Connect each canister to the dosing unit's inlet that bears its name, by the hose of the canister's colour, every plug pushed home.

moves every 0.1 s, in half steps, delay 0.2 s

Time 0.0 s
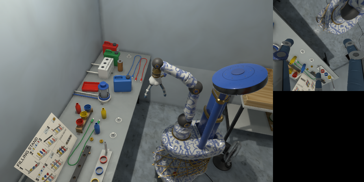C543 R542765533499600500515500401142t500418647i571541647m429541647e611744524

hold
R500496500
R500486500e500486500
R500470500e500468500
R500456500e500456500
R500448500e496454500
R500446500e493456499
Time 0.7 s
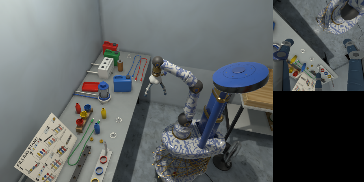C543 R542760533499600500515500401142t500418647i571541647m429541647e611741524

R500450500e496458500
R500460500e500458500
R500462500e503458501
R500456500e500458500
R500456500e500458500
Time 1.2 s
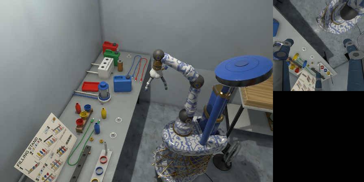C543 R542748533499600500515500401142t500418647i571541647m429541647e610730524

R498458501e500458500
R500458500e500458500
R500458500e500458500
R500464500e504458500
R500474500e509460501
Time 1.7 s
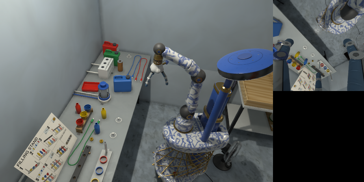C543 R542736533499600500515500401142t500418647i571541647m429541647e610719524

Re507476501
hold
hold
hold
hold
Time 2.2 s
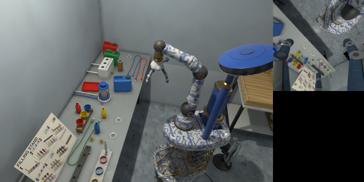C543 R542732533499600500515500401142t500418647i571541647m429541647e612711524

hold
B500497499
B500493497
B500487496
B501482494
B501476492
R499500503 B501471490
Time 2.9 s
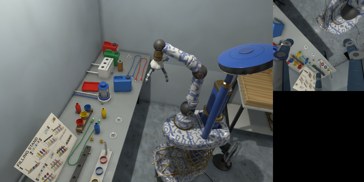C543 R541732537499600500514500401142t500418647i571541647m429541647e611711529

B501466488
B501462487
B501457485
B501453484
B501450482
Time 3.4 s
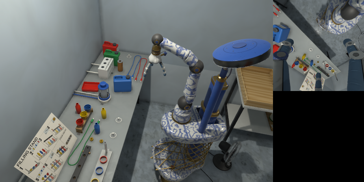C543 R539732555499600500510500401142t500418647i571541647m429541647e608711543

B501447482
B501444481
B501441480
B501439479
B501438479
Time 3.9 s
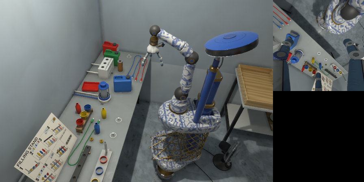C543 R537732590499600500503500400142t500418647i571541647m429541647e605711576

B501438478
B501437478
B501437478
B501437479
B501438479
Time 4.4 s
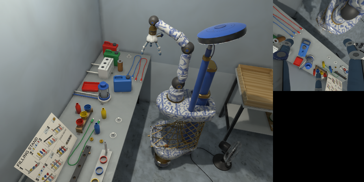C543 R538732624499600500496500400142t500418647i571541647m429541647e605711603

B501440479
B501442480
B501444481
B501447482
B501451482
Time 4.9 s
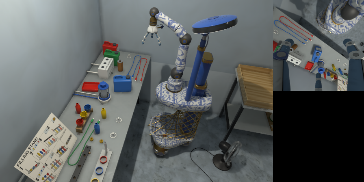C543 R542732665499600500488500401142t500418647i571541647m429541647e607711641

B501454484
B501458486
B501463487
B501468488
B501472490
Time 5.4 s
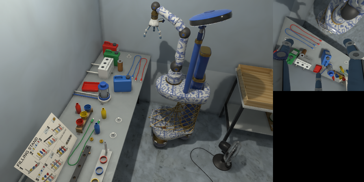C543 R546732692499600500483500401142t500418647i571541647m429541647e609711661

B501477492
B501482494
B500488496
B500494498
hold
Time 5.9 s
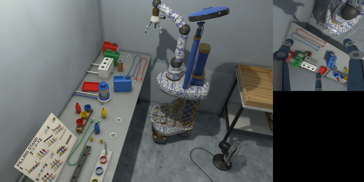C543 R549732708499600500479500402142t500418647i571541647m429541647e611711675

hold
hold
hold
hold
hold
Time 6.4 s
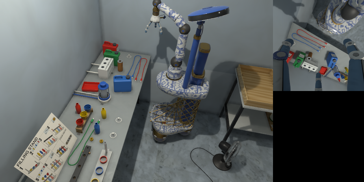C543 R549732709499600500479500402142t500418647i571541647m429541647e612711676

R482502499500508500500t500505500i495497500m505497500
R464508498500522500500t500511500i491495500m509495500
R449520498501548502500t500512500i490494500m510494500
R446532497502570504500t500510500i491495500m509495500
R444542495502582504500t500507500i491495500m509495500
R441548494502584504500t500505500i491495500m509495500
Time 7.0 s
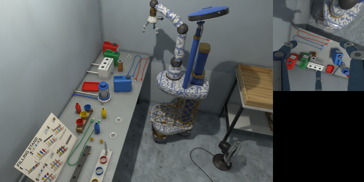C543 R542735709499600501456500410125t500430647i561535647m439535647e607711677

R441552494503584503500t500505500i491495500m509495500
R443554494503584503500t500506500i491495500m509495500
R444554491503582503500t500507500i491494500m509495500
R446556490503582503500t500508500i491494500m509494500
R450558491503584503500t500508500i490494500m510494500
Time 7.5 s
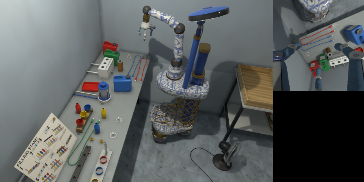C543 R527748707498600504407500464099t500439647i548528647m452528647e601711677

R452560490503584503500t500508500i490494500m510494500
R455562491505584502500t500508500i489494500m511494500
R458562487505584502500t500508500i489494500m511494500
R461562486504584500500t500511500i489494500m511494500
R466564486503584501500t500512499i490495499m510494499
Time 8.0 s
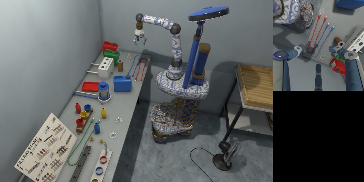C543 R514764705502600507407499537069t500451647i534519647m466520647e592712678

R468566485503584501500t500512499i495497499m505497499
R471566484504584500500t500513500i496498500m504498500
R475566482504584498500t500503500i499499500m502499500
R478568483502584499500t500510497i484491494m516491494
R482568484502584499500t500502500i499499500m501500500
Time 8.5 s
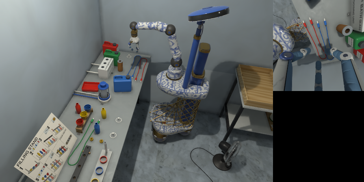C543 R506781700508599507458497591041t500469647i524514647m476514647e581715678

R486568482502586499500t500508498i492495497m508495497
R490568481501584497500t500520492i481489488m519489488
R491570480501584497500t500501501i505503502m495503502
R494570481502584499500t500495503i510506504
R498572479500584500500
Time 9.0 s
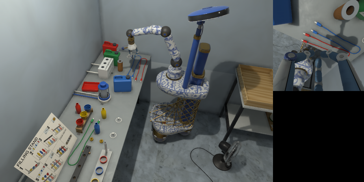C543 R502799695513599499532497595006t500484642i508504640m492504640e571719677

R501572478499584498500
R502572480499584498500
R503572481499584498500
R506572482498582501500
R506568484498572501500
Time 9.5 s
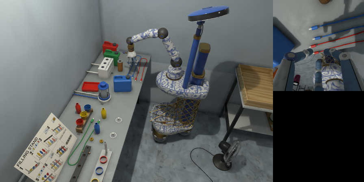C543 R501818690511599489589495546035t500474647i522513646m478513647e565722675

R505560487498556501500
R503548492500532500500
R502540495
R501522497
R500508500
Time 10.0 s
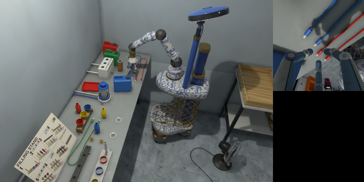C543 R502834686505599484600495499035t500474647i522513646m478513647e561724673

hold
hold
R502502504492502501500
R503504507484506503500
R504512514476512504500
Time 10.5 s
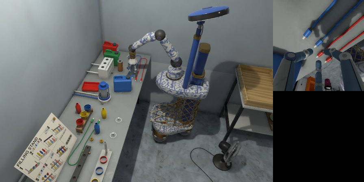C543 R502836686504599484600495499035t500474647i522513646m478513647e560725673

R504518514470514506500
R504526514468514507500
R503532512468514507500
R502538510474512506500
R501540508483508505500
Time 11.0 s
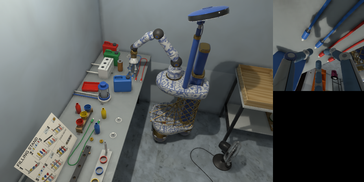C543 R503841689498592461599498489035t500474647i522513646m478513647e557728682

R502536504492504501500
R501526502
R501514502
hold
hold
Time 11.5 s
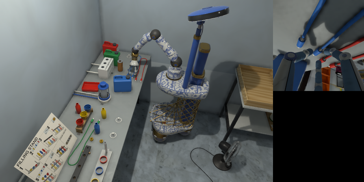C543 R503849690494587451599499485035t500474647i522513646m478513647e552733690

hold
R500500500
R500504500
R500508500
R500510500
R500498500
R499496498i503501501
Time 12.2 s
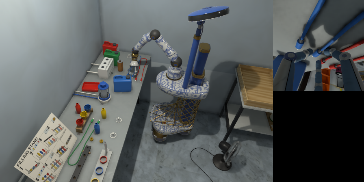C543 R503851690494587452599499484034t500474647i520513645m478513647e551734691

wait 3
Ri501500501
Rt500503500i499499501m502498500
R500504500t500505500i497498501m505497500
R501510502t500505500i496497500
R501514502t500505500i496497500m505497500
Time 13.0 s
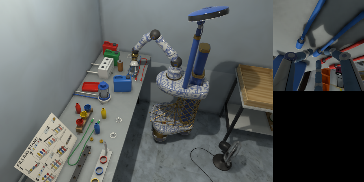C543 R503850690494587452599499485033t500475647i521513647m479512647e551734690

R500514500t500505500i497497501m505497500
R499514498t500505500m505497500
R498514496t500501500i505500502m505497500
R498514496t500507497i499496499m508496496
R498518496t500523487i480485485m527484480
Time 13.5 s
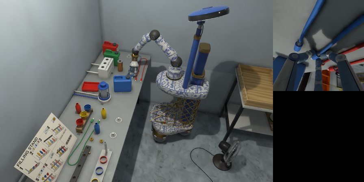C543 R503852691494587452599499484017t500481647i510509644m485509647e550735691

Rt500536475i466477467m540476459
R502514495500500500500t500540469i463475457m541474451
R503498497t500539470i465475458m535473455
R505478496i465475459m534473456
R501452497t500537472i466476462m532474460
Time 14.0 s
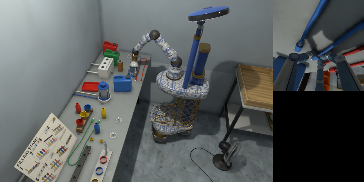C543 R503853691492587452599501484009t500484645i507509642m496510643e550735692

R500436500t500533478i470478470m529476468
R498426501t500528482i475481476m524478474
R500424500
R502446499t500530480i473480474m526477472
R500478500t500534476i470478468m529475466
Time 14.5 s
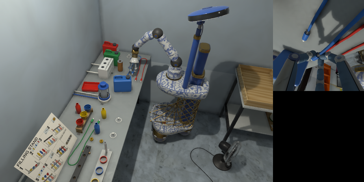C543 R503839690493587452599500484008t500484645i506508642m496510643e556729688

Rt500537472i467476462m532474460
Rt500538470i466476459m533473456
Rm533473457
Re490504482
Re478510459
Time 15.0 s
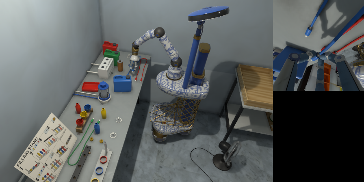C543 R503834690493587452599499485008t500484645i506508642m497510643e560726687

Re471514447
Re470518443
Re466524440
Re465530437
Re464538435
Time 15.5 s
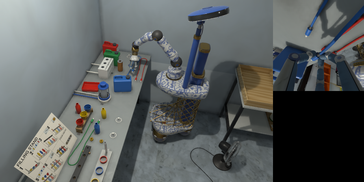C543 R503834690493587452599499485008t500484645i506508642m497510643e554729678

Re461546434
R500500500e459554435
R500498500e458564435
Re459574439
Re459584444
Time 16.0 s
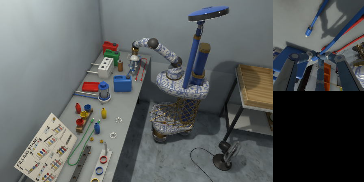C543 R503834690493587452599499485008t500484645i506508642m497510643e545739661

R499498498e463580455
R493478494e491526478
R489454489500500500500e521466498
R475434476511492506500e543448479
R460426461526484511500t500536473i467477463m532474460
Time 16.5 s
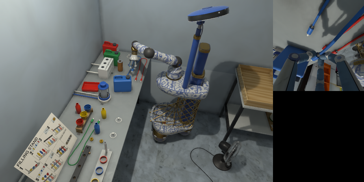C543 R502831689493587452599500485008t500484645i506508642m497510643e537755648

R449430446537478515500t500532479i471479471m528476469
R448436444539474516500t500528482i475481476m524478474
R449444441542474517500t500532479i471479471m528476469
R451448440542474517500t500535474i468477465m531474463e548514423
R456452438543472519500t500538470i466476459m533473456e549522425
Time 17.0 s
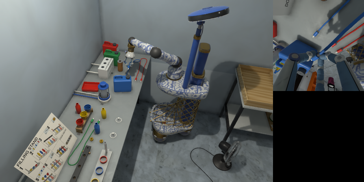C543 R491813678489596475599512504008t500484645i506508642m497510643e550747635

R463458438543472519500m533473457e550526429
R472460438545472518500e554530432
R479462439545472520500e558536432
R485466439545472520500
R495468441545472520500
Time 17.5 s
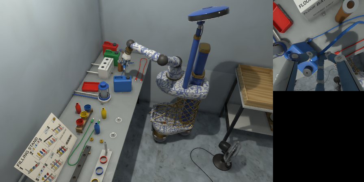C543 R481802663475596509592520534008t500484645i506508642m497510643e563752617

R504472442547470519500
R509476444547470519500
R517480447546472517500
R522482449545472518500
R528486453545472520500
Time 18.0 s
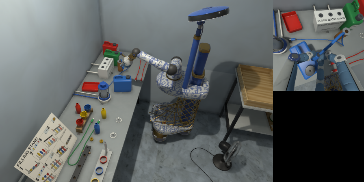C543 R480794649453580537575515564008t500484645i506508642m497510643e581764601

R528492458545472520500e586582466
R525498468542474517500
R519506477536478513500
R508512488524486510500e534556492
R500516496513494505500e509544496
